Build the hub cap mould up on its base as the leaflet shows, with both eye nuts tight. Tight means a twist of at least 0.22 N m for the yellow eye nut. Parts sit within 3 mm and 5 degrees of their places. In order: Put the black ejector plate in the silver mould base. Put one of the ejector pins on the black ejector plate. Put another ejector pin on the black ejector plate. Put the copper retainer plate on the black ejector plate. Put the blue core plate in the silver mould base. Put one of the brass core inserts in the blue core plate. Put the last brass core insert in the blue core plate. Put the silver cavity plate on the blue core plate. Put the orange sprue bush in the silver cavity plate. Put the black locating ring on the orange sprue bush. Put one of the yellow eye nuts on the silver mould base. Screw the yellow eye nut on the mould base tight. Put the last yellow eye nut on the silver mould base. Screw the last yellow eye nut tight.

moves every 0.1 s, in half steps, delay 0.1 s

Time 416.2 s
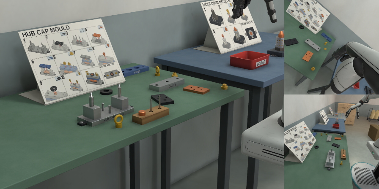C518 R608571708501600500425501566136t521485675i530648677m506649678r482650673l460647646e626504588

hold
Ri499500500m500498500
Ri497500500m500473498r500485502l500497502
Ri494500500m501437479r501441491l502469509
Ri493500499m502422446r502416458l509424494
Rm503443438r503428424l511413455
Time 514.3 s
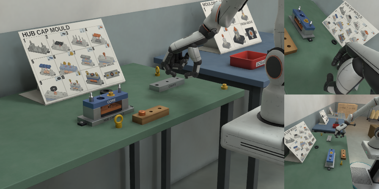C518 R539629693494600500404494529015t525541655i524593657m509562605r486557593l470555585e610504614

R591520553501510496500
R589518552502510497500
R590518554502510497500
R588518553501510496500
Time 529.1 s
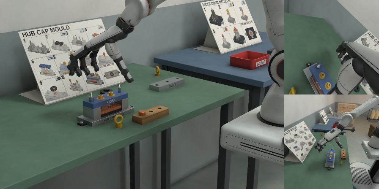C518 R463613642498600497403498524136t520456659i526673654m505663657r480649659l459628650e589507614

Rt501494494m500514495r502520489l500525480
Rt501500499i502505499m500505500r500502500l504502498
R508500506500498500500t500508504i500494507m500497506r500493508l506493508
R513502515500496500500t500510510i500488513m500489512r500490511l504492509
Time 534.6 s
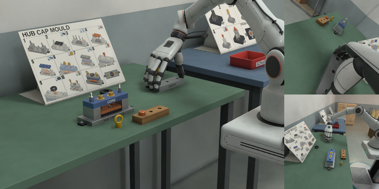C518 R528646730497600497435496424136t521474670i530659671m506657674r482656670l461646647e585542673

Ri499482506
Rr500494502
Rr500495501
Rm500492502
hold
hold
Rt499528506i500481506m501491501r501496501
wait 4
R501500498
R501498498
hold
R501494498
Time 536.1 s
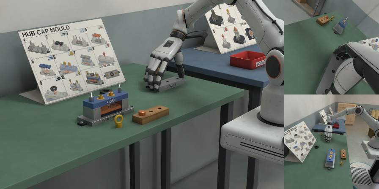C518 R528645730498600497435497424136t521477671i530659671m506657673r482656670l461645647e585542673

R501492498
R501488498
R501482498
R501476498
R500470497
R500470497
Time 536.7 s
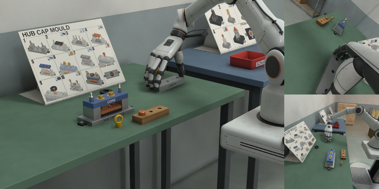C518 R528644730498600497435496424136t522478671i530658672m506657673r483656670l461645647e585541673

R501468498t499525505m500490502
R499478494t501518504i500493503m500494503l499502499
Rt501506503i500498502m500497503
R500494497t501480498i500509499m500501503r499499501l500501499
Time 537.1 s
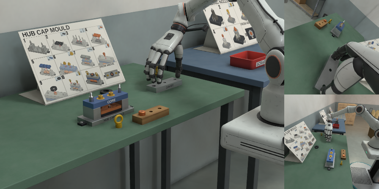C518 R528637730497600497435496424116t521506678i529639678m506646676r483652671l460646647e586539671

R501494498i500508499m500504501r499499502l500501499
Ri500508498
Rt500494498r500499501l499504498
R501498498l499505497
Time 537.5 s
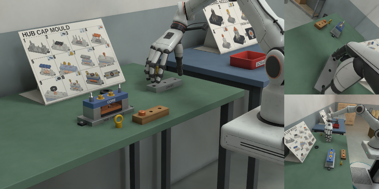C518 R528637730498600497435496424136t522485675i530647677m506649678r482651672l461643648e586538671

R501494498t499492497i500509496m500506497r500505497l499511493
R501488498t499487493i500507495m500512493r500508494l501508495
R501480498t502487492i500515491m500510493r500514491l500515489
R501474498t499491493i500513492m500511493r501509494
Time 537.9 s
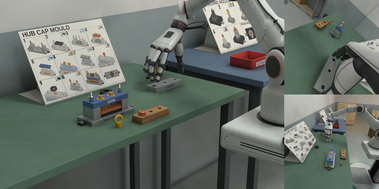C518 R528635730498600497435496424136t521475671i529652675m506657673r482656668l461651643e586538671

R501474498t500495496i500511493r500508495l499509493
R501482498r500503498l499505497
R500490497t500499499l499505496
Rl499503497
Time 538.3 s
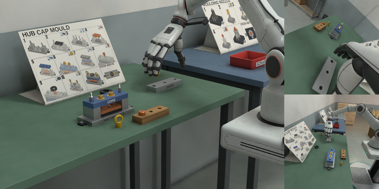C518 R528631730498600497435496424136t521468666i529664667m506666668r482666662l461660637e586537670

hold
hold
R501500498
R501504498
R501506498
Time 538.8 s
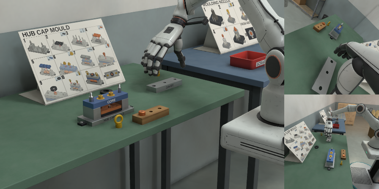C518 R528631730498600497435496424136t521468665i530665667m506666668r482666662l460662634e586537670

R501504498
hold
hold
R496506495
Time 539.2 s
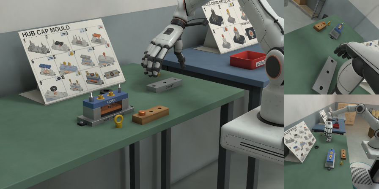C518 R528632730498600497435496424136t521468665i530665667m506666668r482666662l460662634e586537670

R491516488
R487532485
R487542485
R490546490
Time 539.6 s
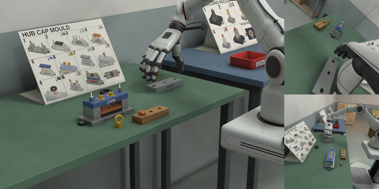C518 R526637728498600497435497424136t521468665i529665667m506666668r482666662l460662634e585538670

R498540496
R502528497
R501516498
hold
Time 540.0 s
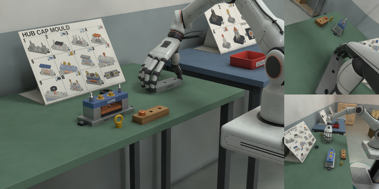C518 R525645727498600497435496424136t521468665i529665667m506666668r482666662l460662634e584540672

R501500498
hold
hold
Rt500502501i500497502m500496502r500497502l500501500
Rt500508506i500492506m500491506r500492506l500495504
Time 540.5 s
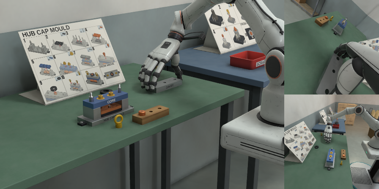C518 R525646727498600497435496424136t521468665i529665667m506666668r482666662l460662634e584540672

Rt500512508i500488508m500487508r500488508l500491507
Ri500488508m500488508r500488508l500489508
Rt500502501i500497501m500499500r500494503l500492506
Rt501508500i500492502m500499498r500498500l500495504
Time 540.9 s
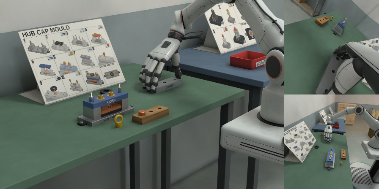C518 R525645727498600497435496424136t521472670i530660672m506656675r482655670l460654641e584540672

Rt501519503i500488503m500497498r500497501
Rt501526505i500483505m500493500r500497501
Rm500492501
Rt499522505i500480507m500490503r500494502l500498501
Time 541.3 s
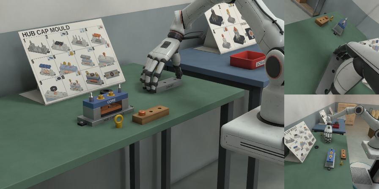C518 R525646727498600497435497424136t522477670i530659671m506657673r482655670l460649644e584540672

R501502498499502502500
Rm500489503
hold
hold
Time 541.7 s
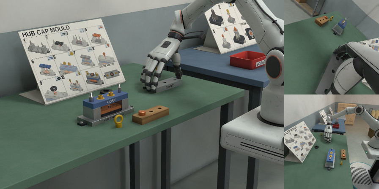C518 R525645727498600497435497424136t522478671i530659672m506657674r482655670l460647645e584540672

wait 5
R501502498
R501500498
R501498498
R501496498
R501494498t498521504r501493502
R501488498
R501484498
R501478498
R500472497
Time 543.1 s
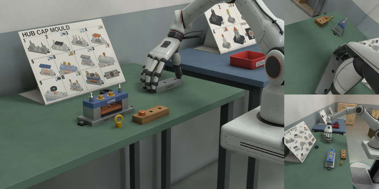C518 R525645727498600497435497424136t522478671i530659672m506657674r482655671l460647645e584540672

R500468497
R501470498
R500482497t500520504i500489504m500488504r499495501l500498501
R500488497t501513505m500495503r499498501l500501500
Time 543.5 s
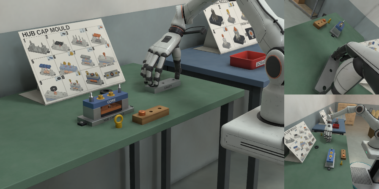C518 R525639727497600497434496425129t520494674i530641678m506647676r483649672l460647645e585538670

R501486498t501485500i500506499m500504501r499502500l500501500
R502490497i500512497
Rr500503499
hold
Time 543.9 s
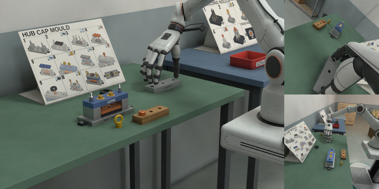C518 R525637727497600497434496425135t521489677i530644678m506648678r482649673l460648646e585537669

R501498498t500498499i500501499m500502499r500502499l500502499
R501494498t500491496i500507496m500507496r500507496l500505497
R501488498t500487493i500512494m500512493r500509494l500513491
R501480498t499486492i500513492m500511492r501508494l501511492
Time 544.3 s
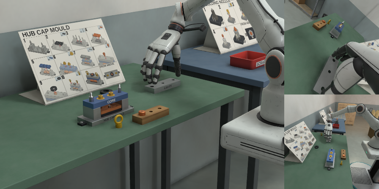C518 R525637727497600497434496425136t521482674i530650676m506651676r482652671l460648645e585537669

R501474498t496491494i500510493m500510494r500510494
R501474498500498500500t500496496l500505496
R501482498i500503498r500505497
R500492500
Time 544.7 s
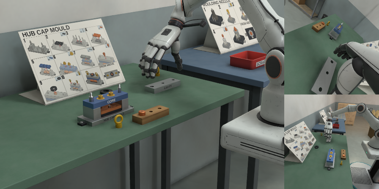C518 R525632727497600497435496424136t519469666i530664667m506665668r482664664l461660637e585535668

hold
hold
hold
R502500497
R501502496501502498500
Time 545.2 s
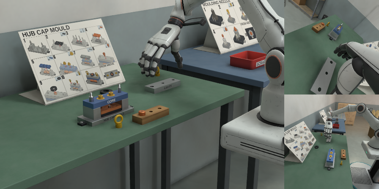C518 R525631727497600497435496424136t521468665i530665667m506665668r482666662l460662635e585536668

R501504496
hold
R501500498
hold
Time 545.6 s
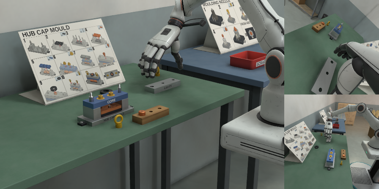C518 R525632727498600498434497425136t521468665i530665667m506665668r482666662l460662635e585535668

hold
R498508496
R496518492
R493534489499500502500
R490544490
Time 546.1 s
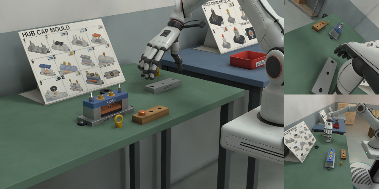C518 R524634726498600497434497425136t521468665i530665667m506665668r482666662l460662635e585536668

R495546494
R500538497
R501526498
R501514498
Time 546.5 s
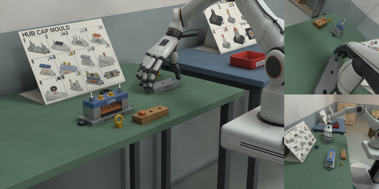C518 R523644725498600497434496425136t521468665i530665667m506665668r482666662l460662635e583539670

R501504498
hold
hold
Rt500504503i500493504m500494504r500495504l500494505
Rt500511507i500488508m500488508r500490508l500488509
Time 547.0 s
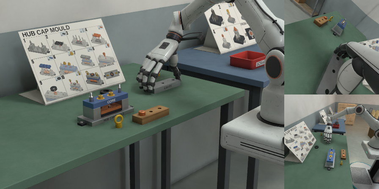C518 R523646725498600497434496425136t521468665i530665667m506665668r482666662l460662635e583539671

Rt500511507i500487508m500487508r500488508l500487509
Rt500509505i500497502m500493504r500489506l500495504
Rt500501499i500494502m500499499r500495503l500497502
R503504500t501512502i500490503m500497499r500498501
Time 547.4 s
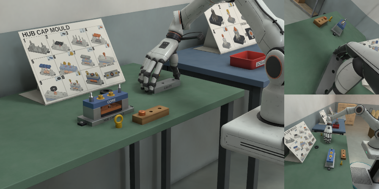C518 R523645725497600497434496425136t521473670i530659672m506656675r482655670l460649644e583539671

Rt501522505i499484505m500494500r500496501
Rt501525506i499483505m500493501r500494501
Ri499480506m500490502
Rt500523505i500480507l500498501
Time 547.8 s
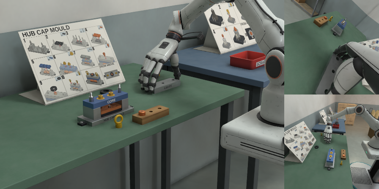C518 R523646725498600497434497425136t522477670i530659672m506656674r482655671l460648645e583539670

Ri500479507m500489503r500494502
Rt499522504
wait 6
Rt498522504r501493502
hold
hold
R502502497
R502500497
R501498498
R501496498
hold
R502494497t497521504i500478507
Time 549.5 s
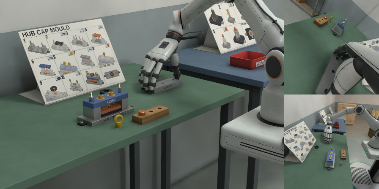C518 R523645725498600497434497425136t522477671i530659672m506657675r483655671l460646646e583539671

R502492497
R501490498
hold
R501490498
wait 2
R501488498
hold
R501486498
hold
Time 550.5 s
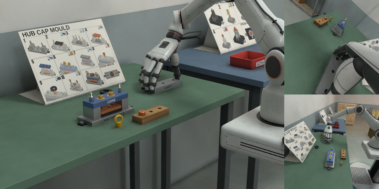C518 R523645725498600497434496425136t521477671i530659672m506656675r483655671l460646646e583539670

R500486500
R500486500
hold
hold
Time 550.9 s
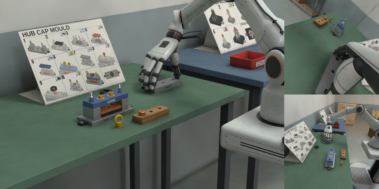C518 R523645725498600497434496425136t521477671i530658672m506656675r483655671l460646646e583539670

R500492497
R500496497
R501498498
R501500498
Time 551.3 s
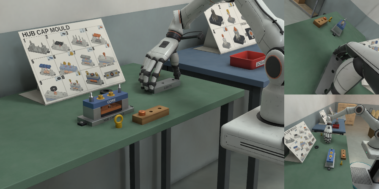C518 R523645725497600496434496425136t521477671i530658672m506656675r483655671l460646646e583539670

R501502498
R502504497
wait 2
Rt498510502i500489504m501495501r500496501
Rt499500500i500500501m500500501r500500501
Rt500499499i500501499m500501499r500501499l500501499
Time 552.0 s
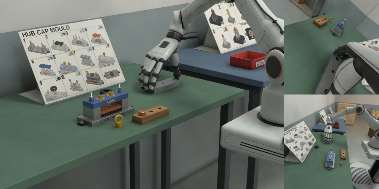C518 R523645725497600496434495425136t521477671i530659672m506657675r483655671l460646646e583539671

Rt500498499i500501499m500501499r500501499l500502499
Rt500498498i500499499m500502498r500502498l500503498
Rt500498498i500501498m500503498r500503498l500503498
R503504500t500493495i500508492m500508493r500507494l500512491
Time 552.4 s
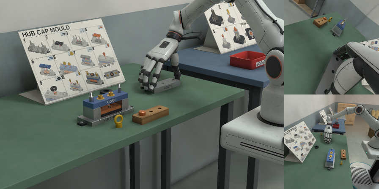C518 R523645725497600496434495425136t521474669i530661672m506659674r483657670l460648645e583539671

Rt501492494r500507494l500513491
Rt498495497i500509491m500504496r500507495
Rt499499499i500500498l500504497
Rt499500500i500497502r500501499
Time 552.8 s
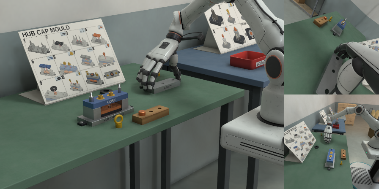C518 R523646725497600497434496425136t522468665i530668664m506666667r482665663l460661636e583540671

hold
hold
R502498497500496500500
R504500498501492498500
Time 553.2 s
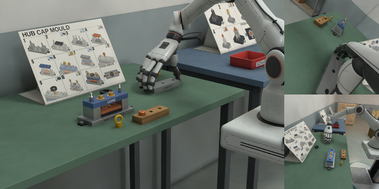C518 R523646725498600497434496425136t521468665i530665666m506666668r482666662l460662635e583539671

R505502496501488498500
R504502495500486500500
R502502497502490501500
R502500497501494498500
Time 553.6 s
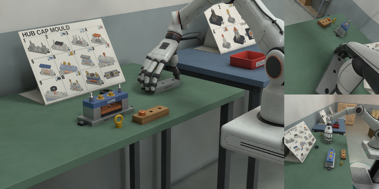C518 R524646724498600497441497419136t521468665i530665666m506666668r482666662l460662635e582541671

R502498497501496498500
hold
hold
R501496498t500504503i500494504m500494504r500495504l500494505
R501494498t500510508i500488508m500488508r500489508l500488509
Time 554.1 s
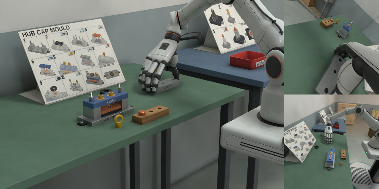C518 R524647724498600498444498417136t521468665i530665666m506666668r482666662l460662635e582541671

Rt500511507i500488508m500488508r500488508l500487509
Rt500509505i500493505m500489506r500489506l500495504
Rt501502499i499499500m500498499r500496502l500498501
Rt501512502i498496500m501496499
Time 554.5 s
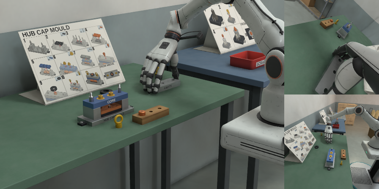C518 R524646724498600498444498417136t521474670i531656674m505658675r482654670l460650644e582541671

Rt500522504i498491501m501493499r500496501
Rt500523505i498489502m501491501
Rt499521505i498489504m501486503r500494502l500499501
R498500496t498521504i498493503m501484504r501492502l500498502
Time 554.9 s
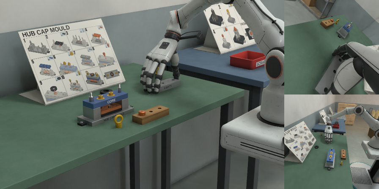C518 R524646725499600499444499417136t522480671i531650674m505660673r482655670l460649644e582541671

hold
Ri497497501m502484503
Rt497519503i497498500
Rt497517503
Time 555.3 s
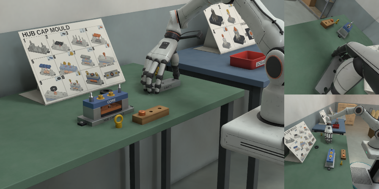C518 R524646725499600499444499417136t523481672i531648676m504660673r482655670l461646647e581541671

Rt496519503r502491502
R499498494
hold
R498494496
R498492496t495519503m503482504
R498488496
R499486494
R498484496
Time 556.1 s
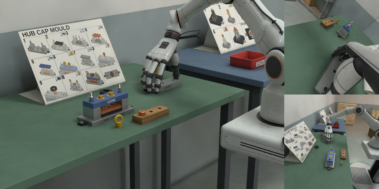C518 R524645725500600499444499417136t523481673i531648675m504661674r482656670l461646647e582541671

R500482497t494518502m504481503r503489503
R500480500
hold
R501484498t492517502i496498501m504480503r503487503
